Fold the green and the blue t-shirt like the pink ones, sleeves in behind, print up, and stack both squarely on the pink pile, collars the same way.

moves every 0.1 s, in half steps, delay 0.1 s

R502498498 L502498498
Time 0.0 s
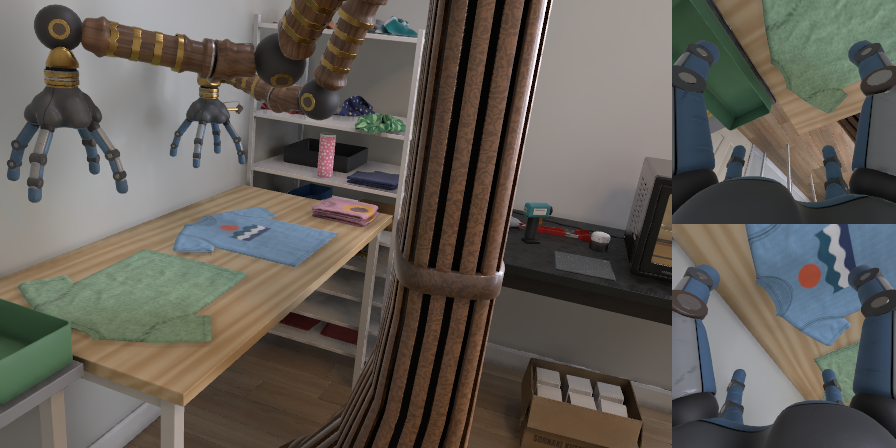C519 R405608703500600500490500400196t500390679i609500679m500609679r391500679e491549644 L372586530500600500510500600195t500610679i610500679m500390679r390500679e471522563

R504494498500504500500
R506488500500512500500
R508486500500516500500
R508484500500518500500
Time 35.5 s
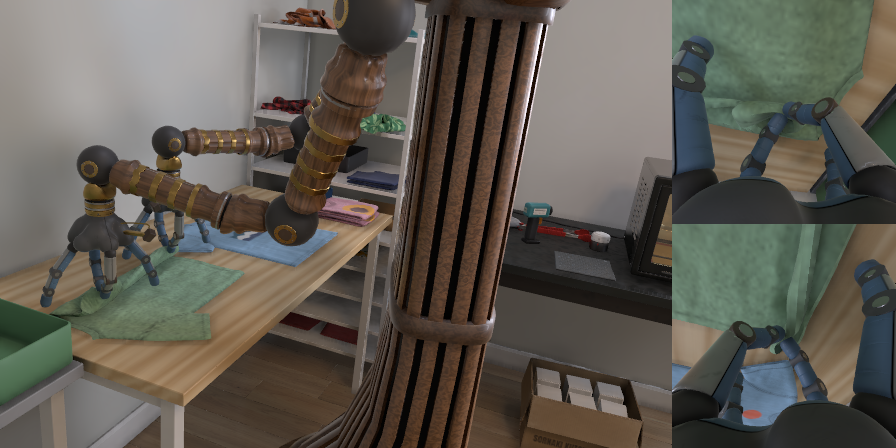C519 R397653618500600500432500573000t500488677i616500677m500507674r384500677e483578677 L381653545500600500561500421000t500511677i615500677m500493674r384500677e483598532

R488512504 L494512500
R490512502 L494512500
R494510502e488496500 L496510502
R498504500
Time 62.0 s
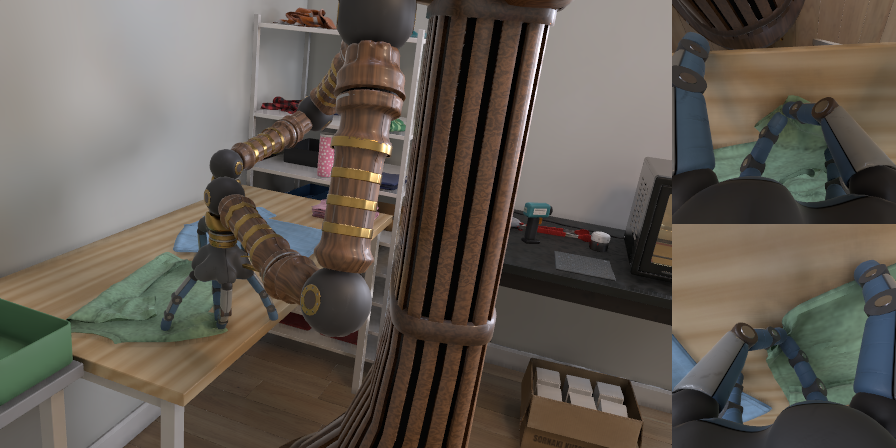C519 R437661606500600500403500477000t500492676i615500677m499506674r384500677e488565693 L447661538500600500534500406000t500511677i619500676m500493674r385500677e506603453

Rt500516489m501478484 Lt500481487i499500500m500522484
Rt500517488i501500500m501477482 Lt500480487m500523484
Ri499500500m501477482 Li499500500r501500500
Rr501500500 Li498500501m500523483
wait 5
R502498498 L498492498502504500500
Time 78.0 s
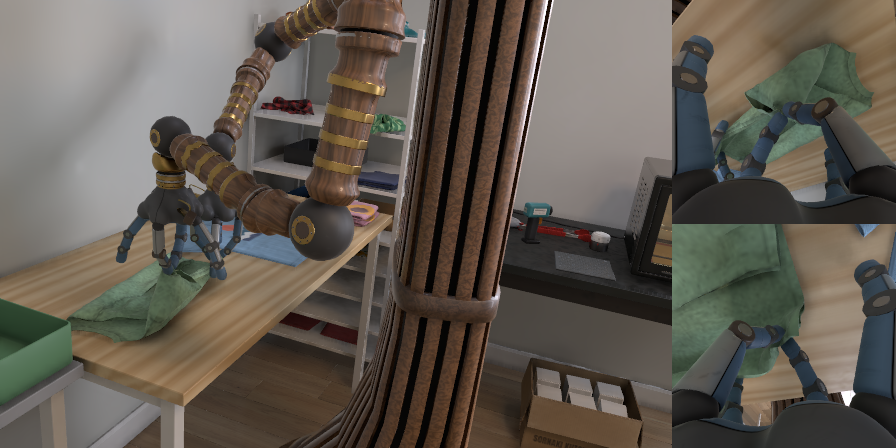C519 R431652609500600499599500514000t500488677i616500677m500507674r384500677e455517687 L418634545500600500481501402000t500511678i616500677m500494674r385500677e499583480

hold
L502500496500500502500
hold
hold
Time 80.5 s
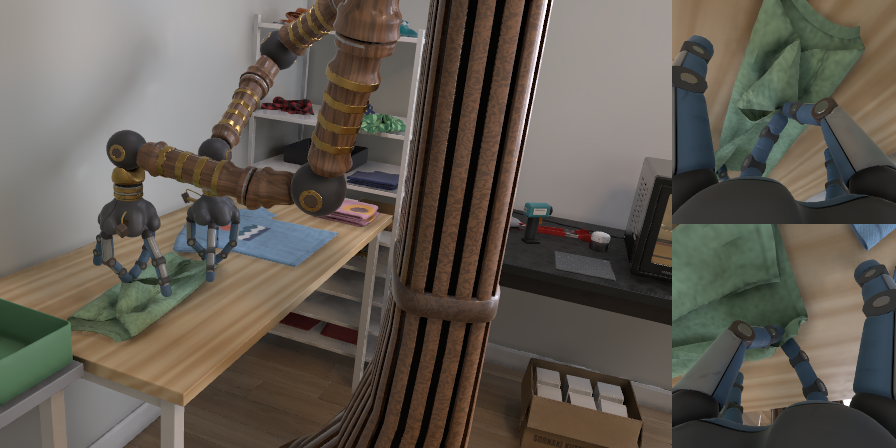C519 R429656611501600499599499514000t500488677i615500677m500507674r384500677e459522688 L395644550500600501445501417000t500511678i616500677m499494674r385500677e496578524

R498502500 L486522502500512500500
R498502500 L488520502500510502500
R498502500 L488518502500510502500
R498500500 L490518502500508502500
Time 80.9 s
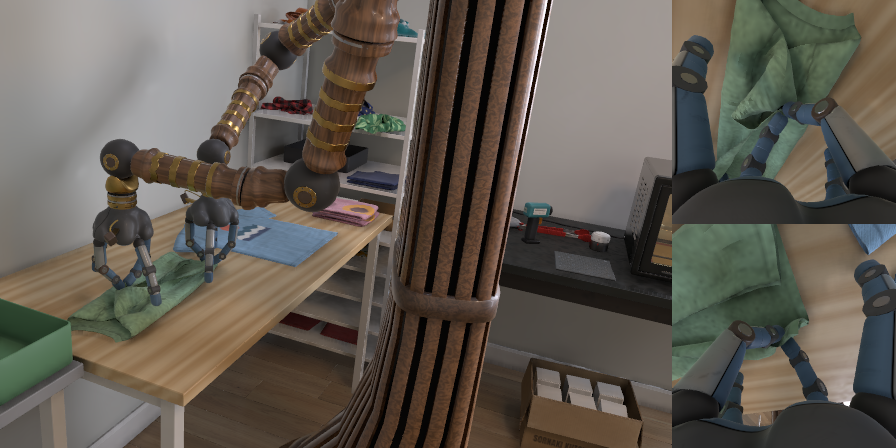C519 R428657611501600499599499514000t500488677i615500677m500507674r384500677e459523688 L391650551501600500437500423000t500511678i616500677m499494674r385500677e493577527

R498500500 L492516500502506502500
L496508500502504500500
L500500498500502500500
hold
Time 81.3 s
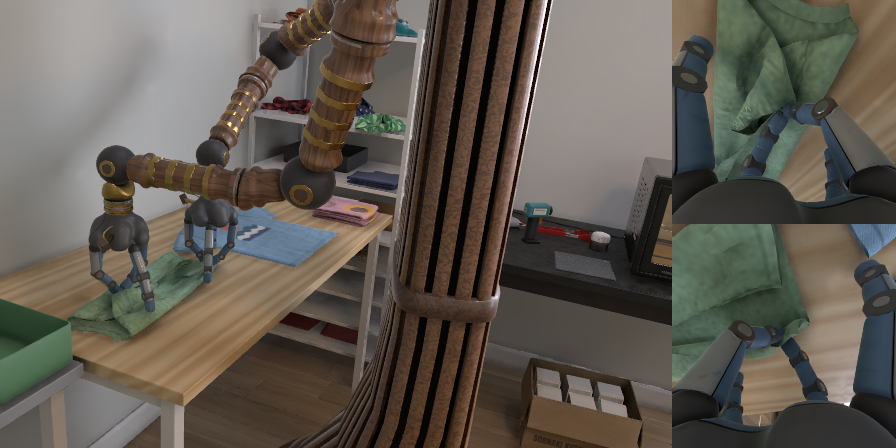C519 R427657612501600499599499514000t500488677i615500677m500507674r384500677e458523687 L389653552501600501434501425000t500511678i616500677m499494674r385500677e491576528

hold
hold
R500498500m500477484 L498500500
R498498498t500513491i508500496m500485490r492500496 L492500500
R496498498t500502497i520500489m500500499r480500489 L492500502
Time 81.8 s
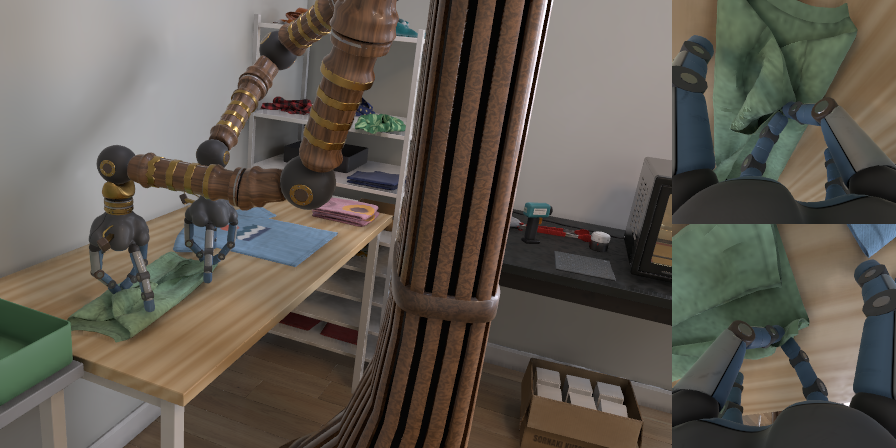C519 R427657612501600499599500514000t500488677i615500677m500507674r384500677e458523687 L389653552500600500433500425000t500511678i616500677m499494674r385500677e490576528

R496500498t500495501i521500488m500510504r479500488 L492502502
R498498498t500492502i516500490m500515506r484500489 L492502500
R498498496t500492503i515500489m500515506r486500489 L492500500e488490518
R498498496t500493502m500510503 L492500502
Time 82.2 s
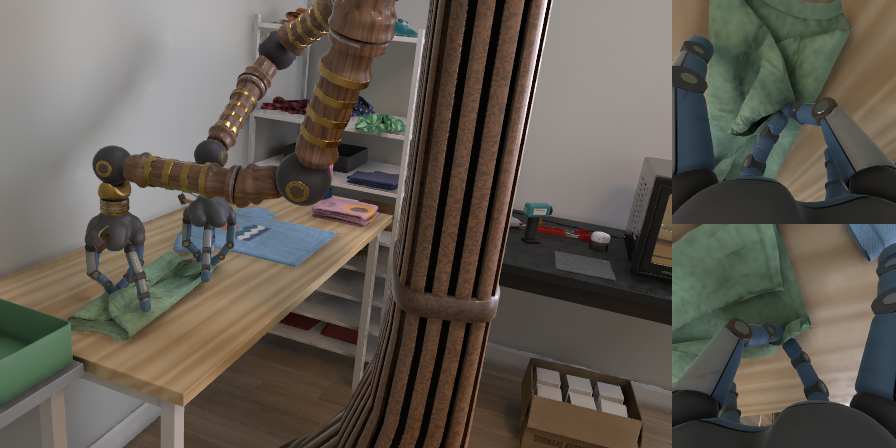C519 R426657612501600499599499514011t500484678i636500666m500514677r364500666e458522687 L386654552501600500433501425000t500511678i616500677m499494674r385500677e488575530

R498498498t500498500m500503500 L494500502r499500500
R498498498t500497499m500503499 Lt500486491i508500496m501516490r492500496
R496498498 L500498498t500497497i520500488m501501499r480500489
R494498498r499500499 Lt500506501i522500487m501489504r478500487
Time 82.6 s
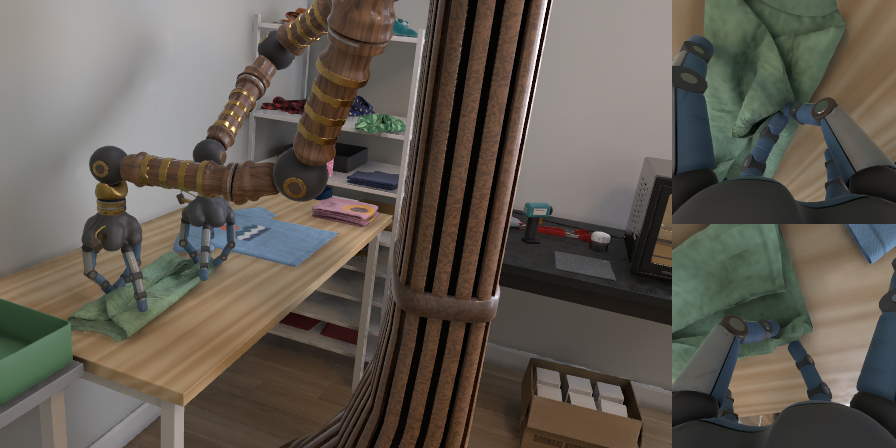C519 R425657611501600499599500514025t500478679i645500658m500522679r355500658e457522687 L385654553501600500433501426000t500511678i617500677m499494674r383500676e487574532

R492496498 Li516500489m501488505r479500486
R492494500 Lt500510502i514500489m500483506r486500490
R490494502 Lt500505501m500493503r491500493
R486496502 Lt500505500m500494500
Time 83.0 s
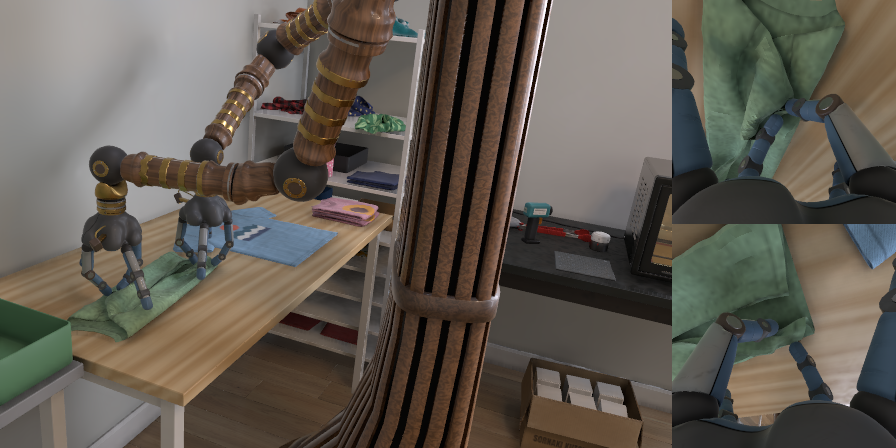C519 R424657611501600499599499514029t500476678i646500658m500524678r354500657e457522686 L385654553500600500433500425012t500516678i637500665m500485678r360500663e487574532

R486496502 Lt500502500m500499499
R488496502 Lt500504500m500496499
R486496504 Lm500497500
R486496504 Lt500505500m500495500
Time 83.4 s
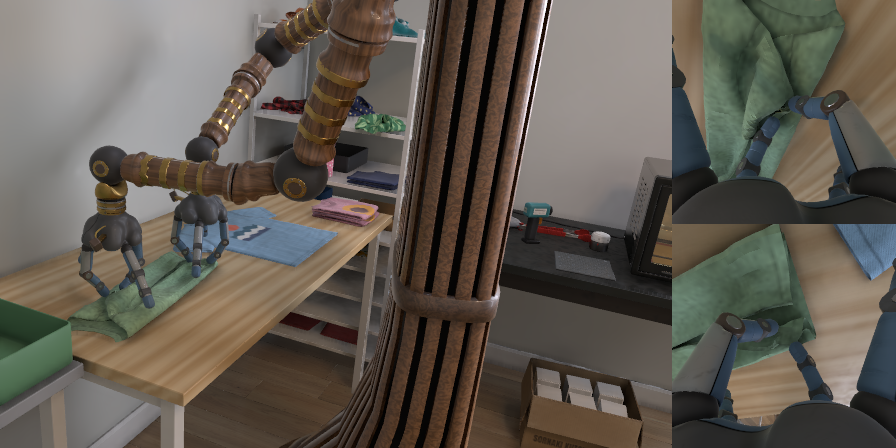C519 R420656612501600499599499514030t500476678i646500658m500525679r354500657e455521686 L385654553500600500433500425024t500522679i645500658m500478679r354500657e487574532

R488496504 Lt500503500
R488496504 Lt500505500m500495500
R488496504 Lt500503500
R488496502
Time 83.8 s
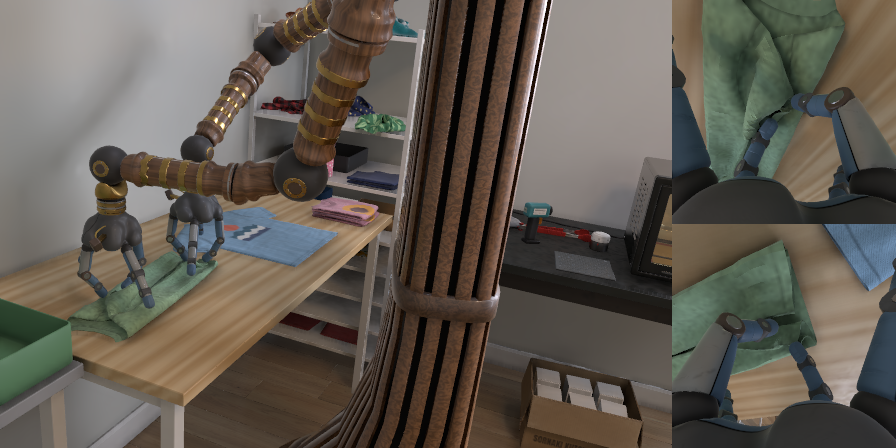C519 R417656614501600499599499514030t500476678i646500658m500525679r354500657e454520685 L385654553500600500433500425035t500527679i645500658m500473678r354500657e487574532

R492496502
R496498500
hold
hold
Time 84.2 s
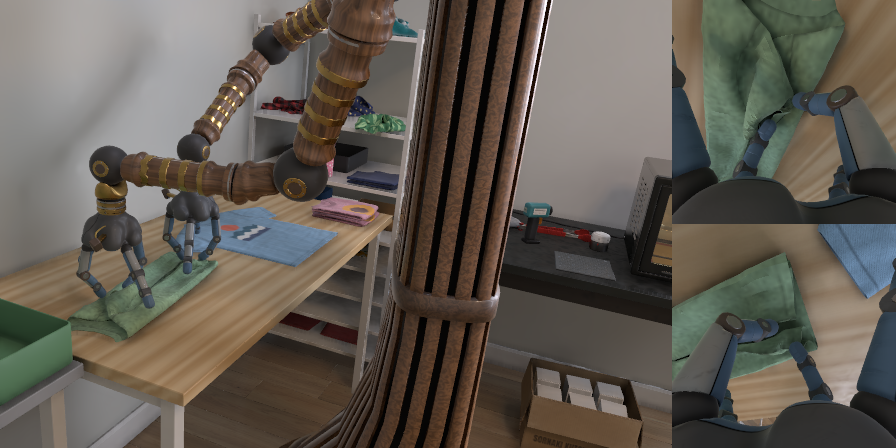C519 R415655615501600499599499514030t500476678i646500658m500525679r354500657e454519685 L385654553500600500433500425039t500530679i645500658m500471678r354500657e487574532

hold
R498498502 L498494500
R494500504 L496488500
R490500504 L494484502
R488500504 L492484502
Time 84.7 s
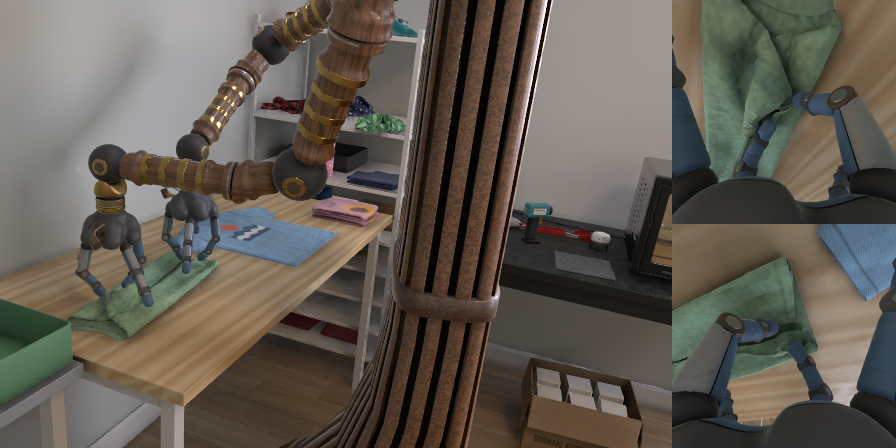C519 R414656615501600499599500514030t500476678i646500658m500525679r354500657e453519685 L384653553500600500433500426039t500530679i645500658m500471678r354500657e486573532

R488500504 L492480502
R488500504 L494478502
R486498506 L494476502
R486498506 L494476500
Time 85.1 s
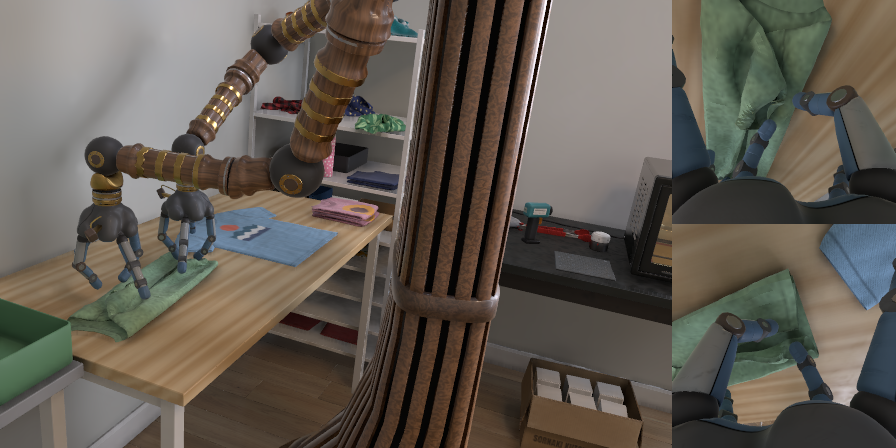C519 R411656616501600499599499514030t500476678i646500658m500525679r354500657e453519684 L382649554500600500433501426039t500530679i645500658m500471678r354500657e485572534

R486498506 L496474500
R486498506 L498474500
R486496506 L498474500
R486496504 L498476500e492490516
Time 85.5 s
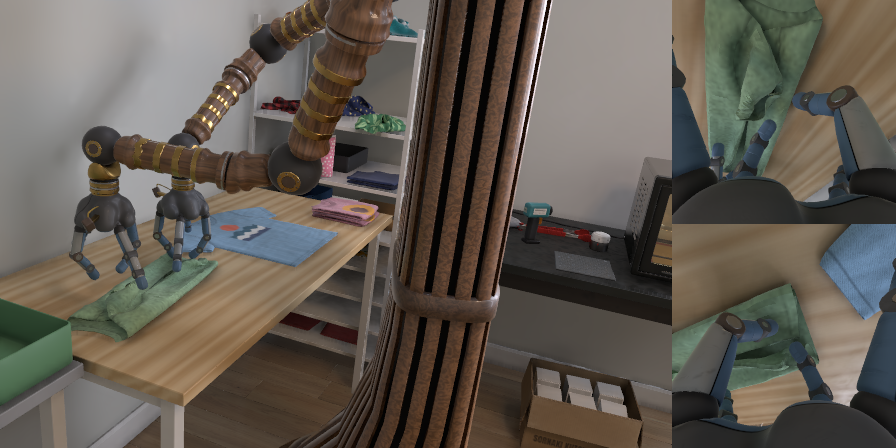C519 R407656618501600499599499514030t500476678i646500658m500525679r354500657e452518684 L381644555500600500433500425039t500530679i645500658m500471678r354500657e484571535

R488498504 L498478498
R492498502 L500482498
R496498500 L502488498
hold
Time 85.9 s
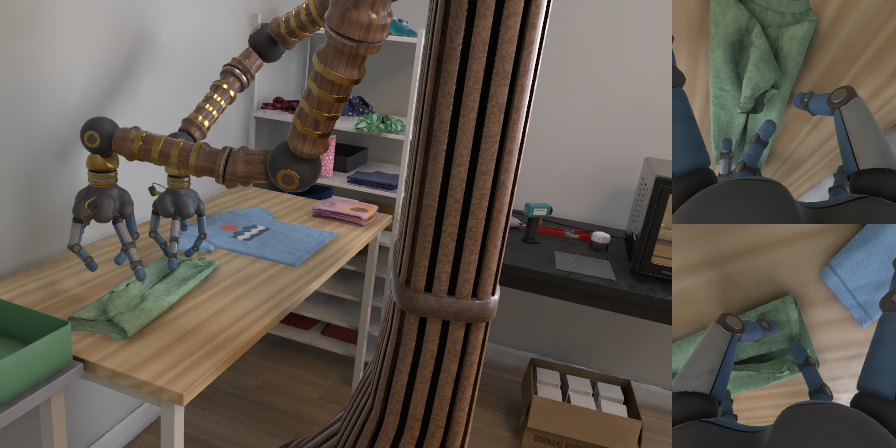C519 R404656619501600499599499514030t500476678i646500658m500525679r354500657e451518683 L380639555500600500433500426039t500530679i645500658m500470679r354500657e483571537

hold
hold
hold
R504490498t500496500m500504500 L510498496
R506484496t500491500m500509500 L520498494
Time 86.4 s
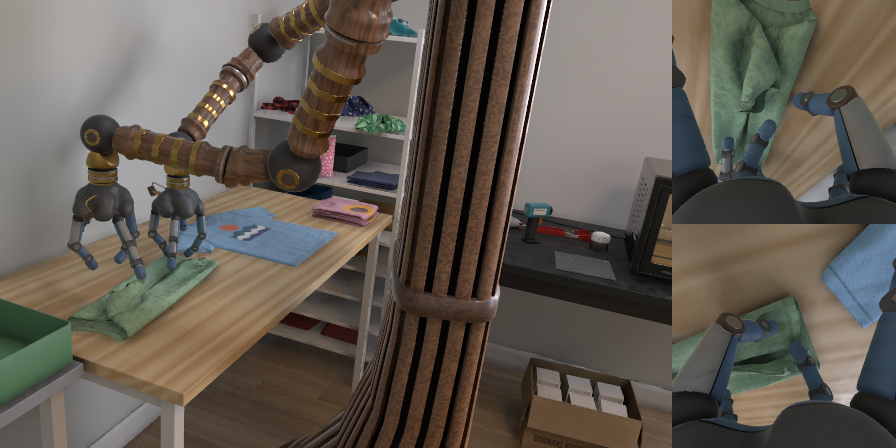C519 R404656619501600499599500514030t500476678i646500658m500525679r354500657e451518683 L380638555500600500433500426039t500530679i645500658m500470679r354500657e483570537

R506480496t500486500m500514500 L526500494
R508478496t500488501m500512501 L528498494
R510478494 L530498492
R510480494t500497500 L532500492
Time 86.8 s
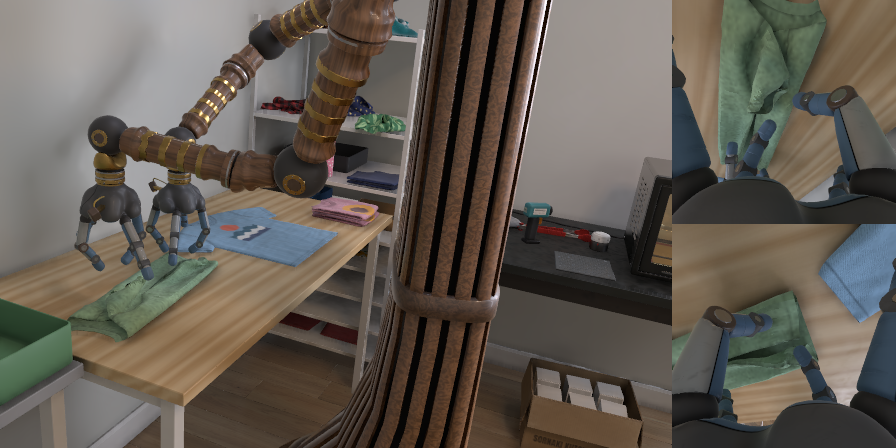C519 R405652619500600499599500514054t500463679i646500658m500536679r354500657e451516685 L385638554500600500433500426039t500530679i645500658m500470679r354500657e487573534

R516480492 L532502492
R520482490m500501500 L534502492e522510484
R526484486 L536504492e522510482
R530488486 L536506492e520512476
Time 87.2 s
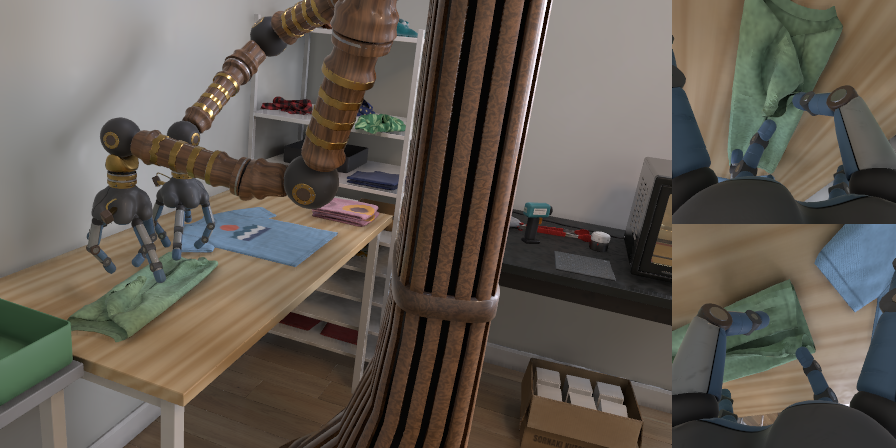C519 R408648618500600499599500514060t500460679i646500658m500539679r354500657e452513687 L391639553500600500433500425039t500530679i645500658m500470679r354500657e493576528

R534492484 L536508492e518512472
R534496484 L536510492e518512470
R530502486 L532514492e516510468
R530506486 L530516492e512508470
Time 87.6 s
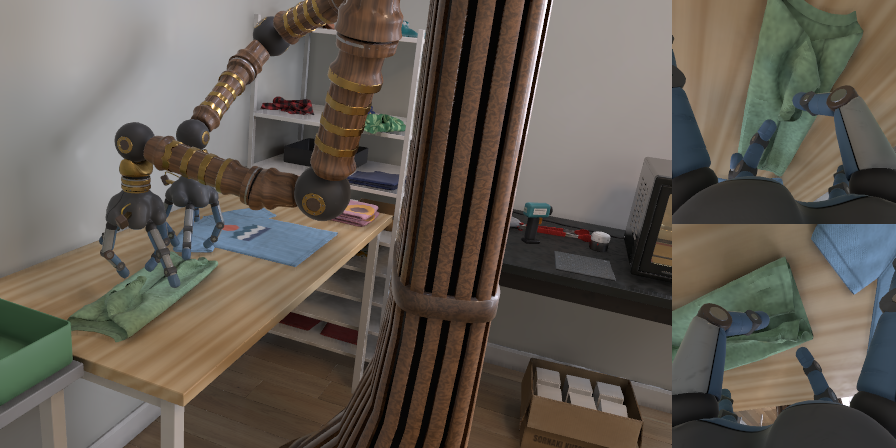C519 R415646615500600500599500514060t500460679i646500658m500540679r354500657e454513688 L399640552500600500433500425039t500530679i645500658m500470679r354500657e499580520

R526510488 L526518492e510508474
R520512488 L522520494
R514516492 L516522494
R512518494 L512522496
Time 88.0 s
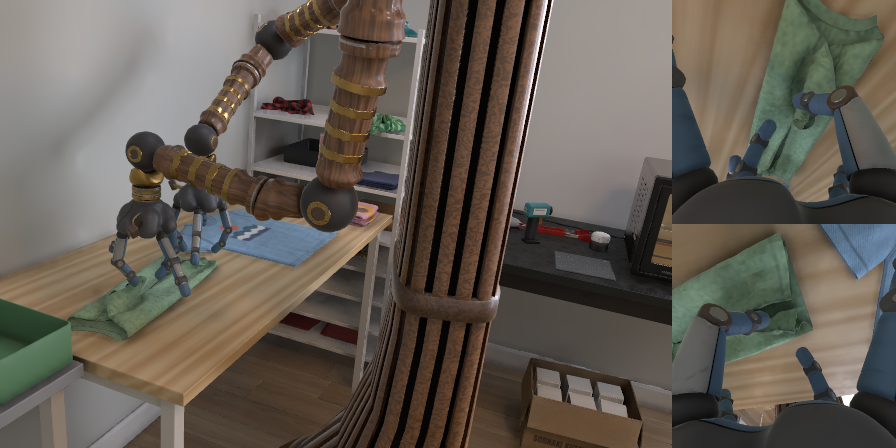C519 R420649612500600499599500514060t500460679i646500658m500540679r354500657e455516688 L404645551500600500433500425039t500530679i645500658m500470679r354500657e502582512

R510520496 L508522498
R506520496 L504520498
R504518498 L502520498
R502516498 L500518498
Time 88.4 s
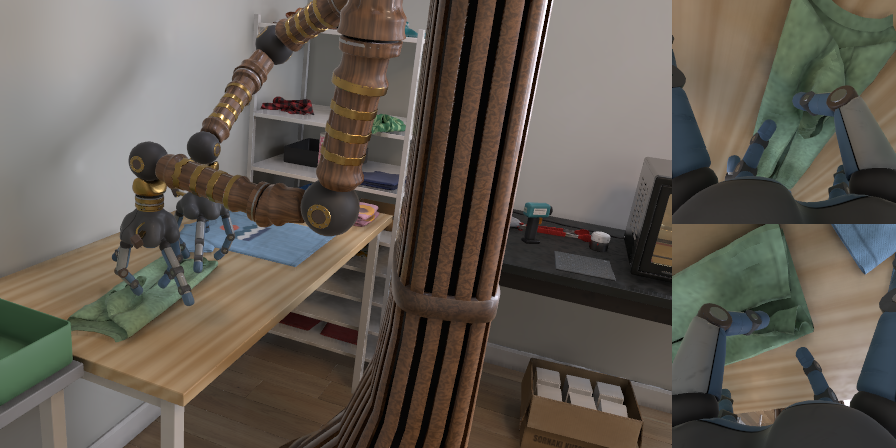C519 R422654612501600499599499514060t500460679i646500658m500540679r354500657e456519687 L406650550500600500433500425039t500530679i645500658m500470679r354500657e502583510

R498508500 L494508502
R494502502 L490502504
R488500504 L488498506
R488498504 L484498506
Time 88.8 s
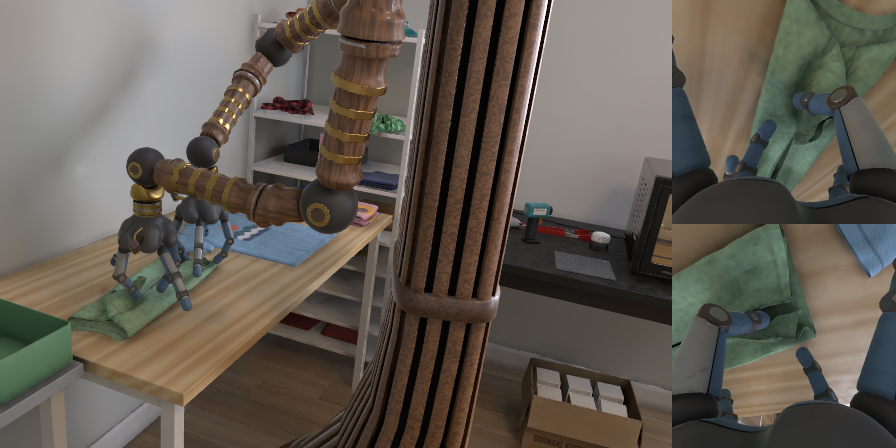C519 R421656612501600499599499514060t500460679i646500658m500540679r354500657e455521686 L404653551501600500433501425039t500530679i645500658m500470679r354500657e501582512

R486498504 L482500508
R486500504 L482500508
R484498504 L480498508e486486540
R482498506 L480498508e483486542
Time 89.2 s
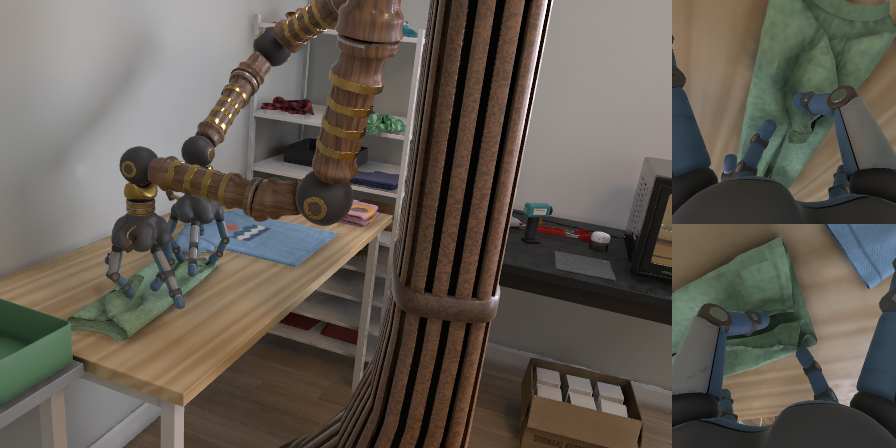C519 R418656614501600499599499514060t500460679i646500658m500540679r354500657e454520685 L400653553501600500433501426039t500530679i645500658m500470679r354500657e499580519

R482498506 L478498510e482486538
R484498506 L478500508e478486534
R482498506 L478498508
R482498506 L478498510
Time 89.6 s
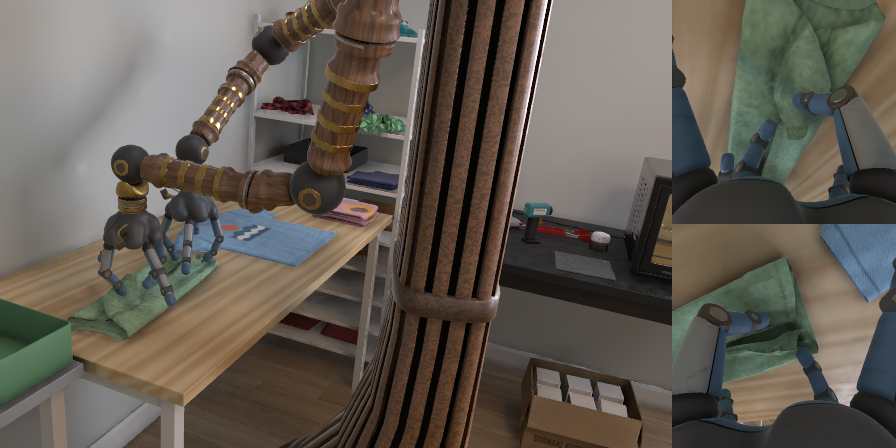C519 R413656615501600499599499514060t500460679i646500658m500540679r354500657e453519685 L395653555501600500433501426039t500530679i645500658m500470679r354500657e495577527

R484498506 L478498508
R484498506 L478496508
R484496506 L480496510
R484496506 L480496510
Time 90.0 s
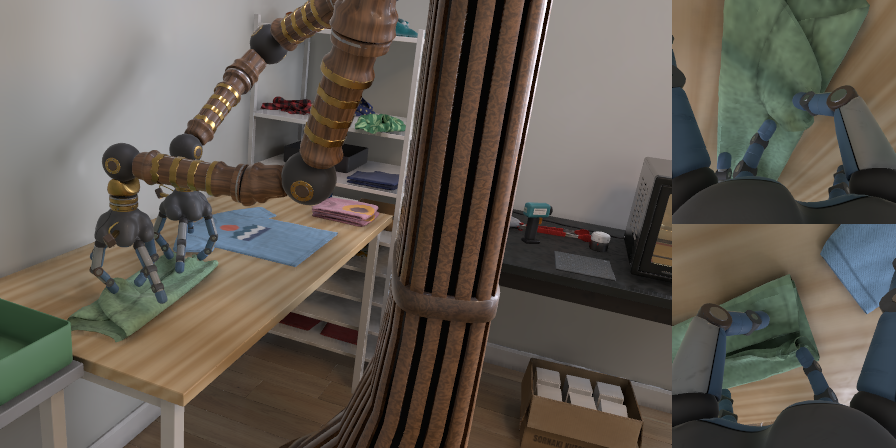C519 R409656617501600499599499514060t500460679i646500658m500540679r354500657e452519684 L389653558501600500433501425039t500530679i645500658m500470679r354500657e490575532

R484498506 L482498506
R486498504 L484498506
R488496502 L486498504
R490498502 L488496506
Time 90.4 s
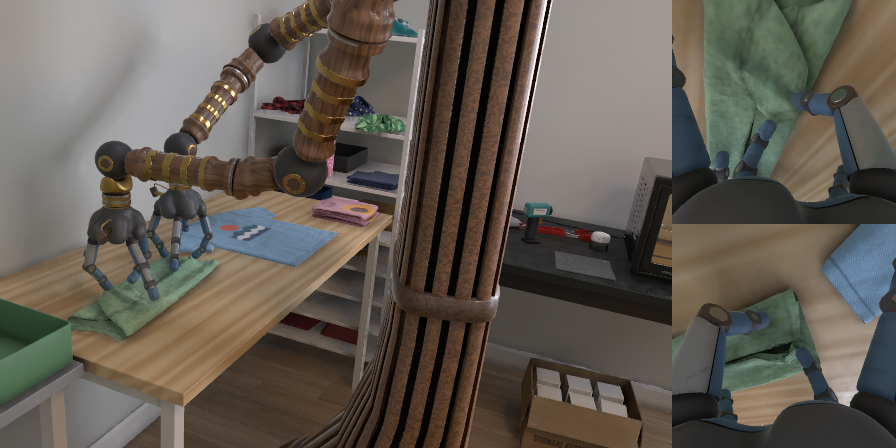C519 R405656618501600499599499514060t500460679i646500658m500540679r354500657e451518683 L385653560501600500433501426039t500530679i645500658m500470679r354500657e486572535

L494498502
hold
L502498498
hold
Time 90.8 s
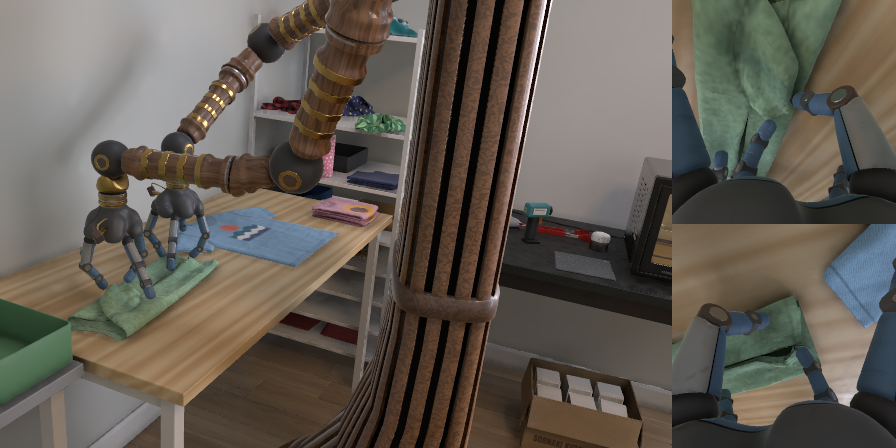C519 R404656619501600499599499514060t500460679i646500658m500540679r354500657e451518683 L383652560501600500433501426039t500530679i645500658m500470679r354500657e484571536

hold
hold
hold
R502492498502502500500t500504500m500495499 L506486492
R502486498502506502500 L510472486e508500502
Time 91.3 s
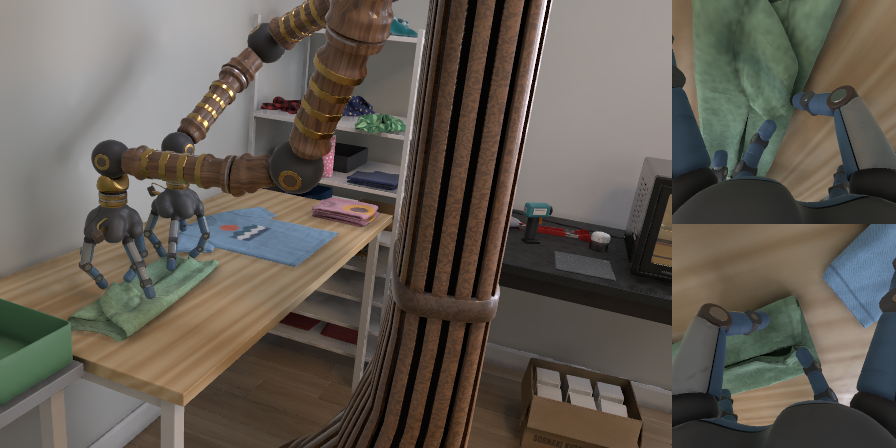C519 R404656619501600499599500514060t500460679i646500658m500540679r354500657e451518683 L383652561500600500433500426039t500530679i645500658m500470679r354500657e484571537

R502484498500510502500t500504501m500496500 L514466484
R504484500500512500500t500502500i499500500m500496499r501500501 L516464482
R506484500500512500500t500507497i495500504m500489496r505500504 L516464476
R506484498500512500500t500501500i501500499m500499500r500500501 L518466472
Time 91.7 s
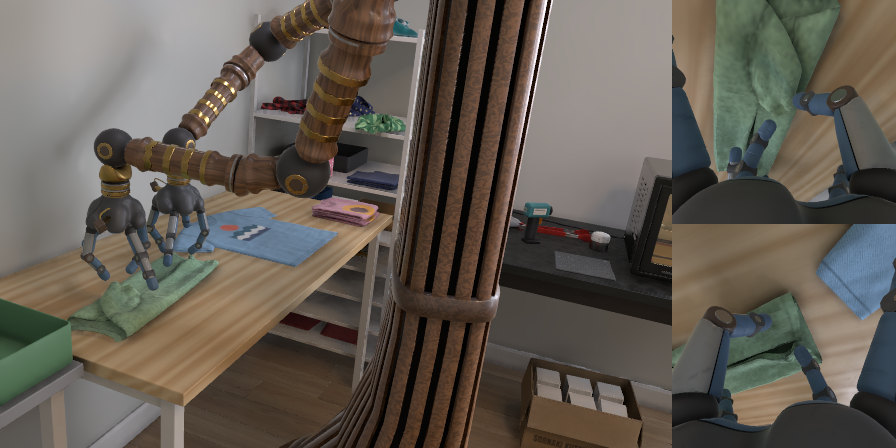C519 R404653619500600500600500506050t500465679i645500658m500534678r354500658e451517684 L386644557500600500433500425039t500530679i645500658m500470679r354500657e488573535

R506484496500512500500m500502501r499500499 L522468464
R508484496500514500500i503500498 L527468458
R512488496500514500500 L531472450e518514472
R514490496502514500500 L533476442e520516464
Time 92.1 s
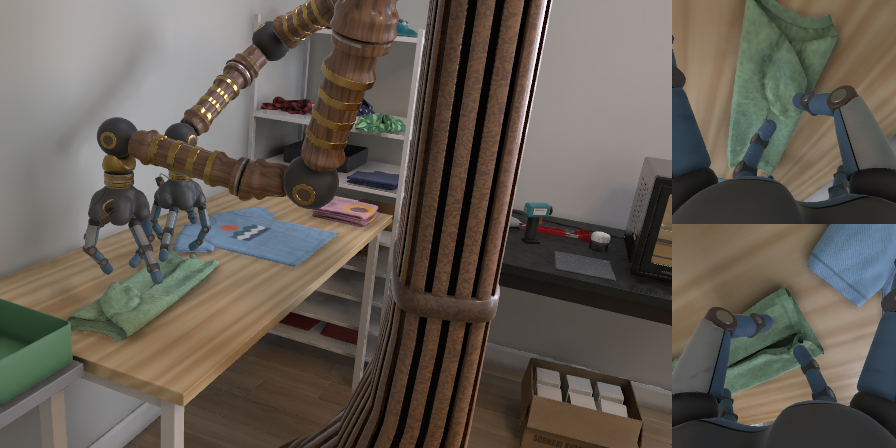C519 R405650619500600500600500496049t500466679i647500657m500534678r355500658e453517687 L390637549500600500433500425039t500530679i645500658m500470679r354500657e492576529

R516492494502514500500 L537478436e521518450
R516494492500514500500 L539482430e523520438
R516496494500512500500 L541486425
R518496494500512500500 L541490421
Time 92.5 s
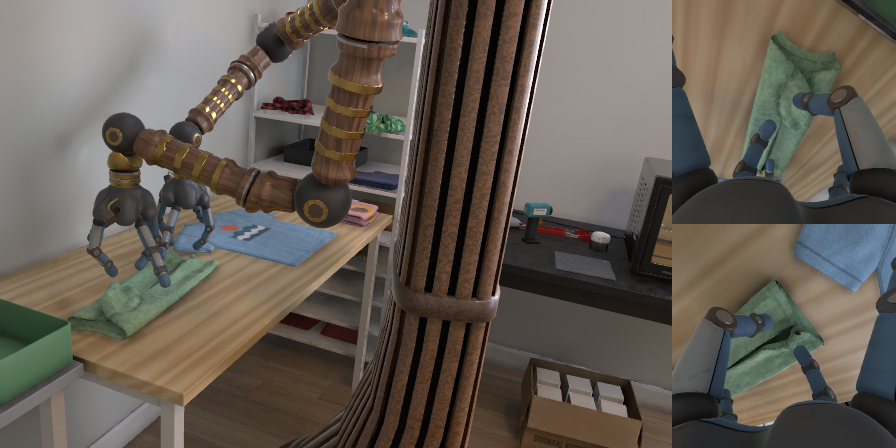C519 R408649618500600500599500485049t500466679i646500657m500534679r354500657e456518688 L398633535499600500433500426039t500530679i645500658m500470679r354500657e498581516

R518498494500512500500 L539492420
R516500494500510500500 L539494418
R516500494500508500500 L539498416
R514498494500508500500 L541500415
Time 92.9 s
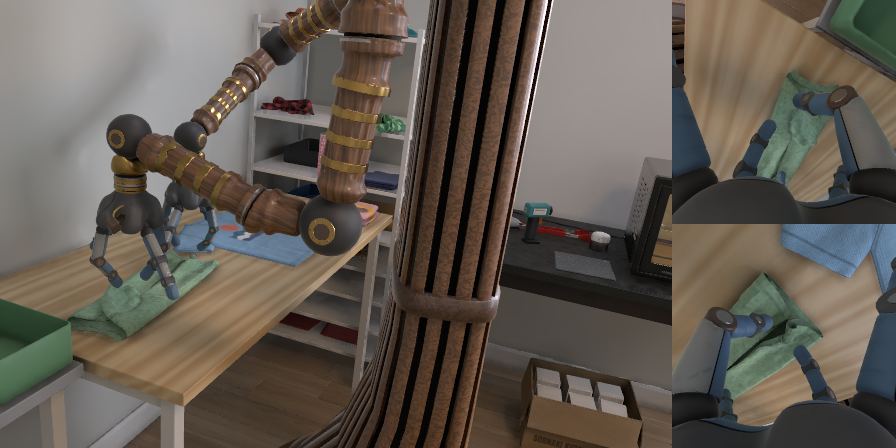C519 R412648617500600500597500477049t500466679i646500658m500534679r354500657e458519689 L406631518499600500433499426039t500530679i645500658m500470679r354500657e503584489

R510498496500506500500 L539498412
L535498414
L531500418
L529500422
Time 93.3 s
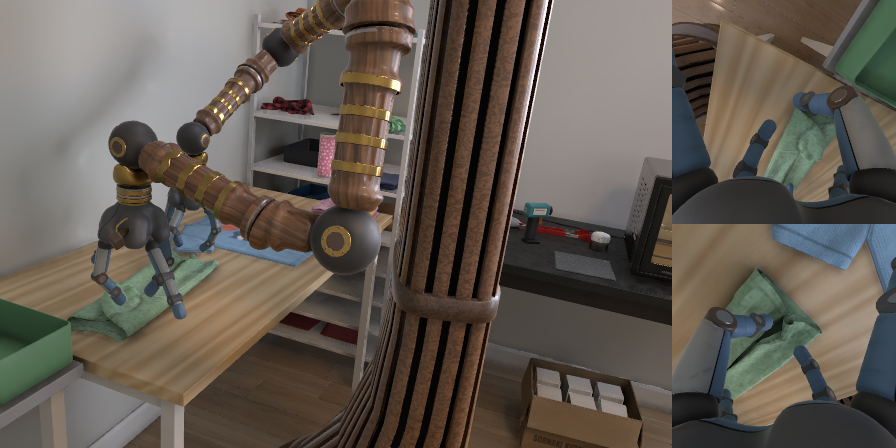C519 R413648617500600500596500473049t500466679i646500658m500534679r354500657e460520690 L414630500500600500433500426039t500530679i645500658m500470679r354500657e508581462

L527500424
L527500426
L525500428
L521500432
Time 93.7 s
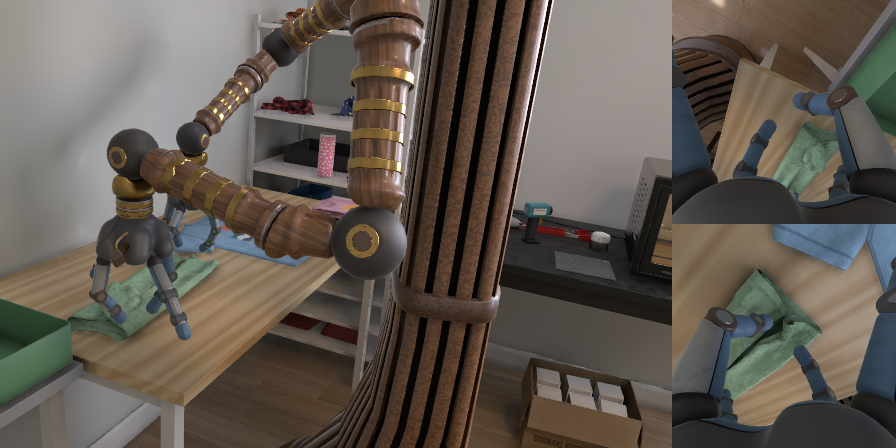C519 R413648617500600500596500474049t500466679i646500658m500534679r354500657e460520690 L420630483500600500433500426039t500530679i645500658m500470679r354500657e516576449

L519500436
L519500438
L517500442
L517500446
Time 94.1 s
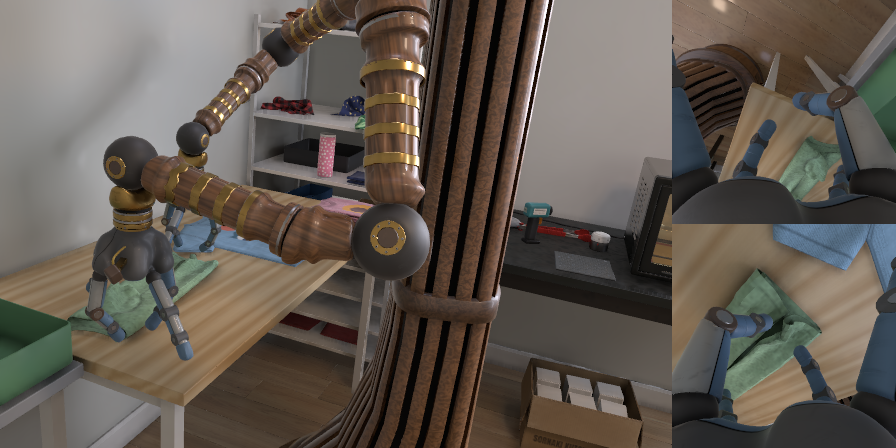C519 R413648617500600500596500474049t500466679i646500658m500534679r354500657e460520690 L424631469500600500433500426039t500530679i645500658m500470679r354500657e523573442

L517500452
L515500458
L508500472
hold
